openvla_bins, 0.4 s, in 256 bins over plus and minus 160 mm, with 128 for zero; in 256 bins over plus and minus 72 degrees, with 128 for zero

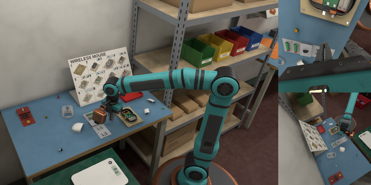R -157 148 1430, -9 81 59, 88 34 -33, 5. Camera 1829, 8 -81 -58

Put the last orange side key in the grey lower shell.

163 110 160 133 72 88 1
